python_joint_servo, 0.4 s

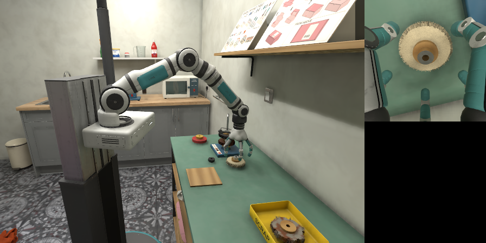R joints -29 57 78 0 45 0, 614 309 897, 0 0 -100, 88 48 0, 121, tips 0 -69 147, 65 -21 147, 40 56 147, -40 56 147, -65 -22 147. Torso joints 784. Base. Camera 493 -767 1413, -17 94 -30, 98 18 0
arm.servo_j([-0.508, 0.999, 1.357, 0.000, 0.784, 0.002])
arm.gripper.move(0.121)
arm.move_thumb(0.000, -0.069, 0.147)
arm.move_index(0.065, -0.021, 0.147)
arm.move_middle(0.040, 0.056, 0.147)
arm.move_ring(-0.040, 0.056, 0.147)
arm.move_little(-0.065, -0.022, 0.147)
torso.move(0.784)
base.move(0.000, 0.000, 0.000)

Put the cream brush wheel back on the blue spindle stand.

arm.servo_j([-0.508, 1.039, 1.341, 0.001, 0.761, -0.002])
arm.gripper.move(0.122)
arm.move_index(0.065, -0.022, 0.147)
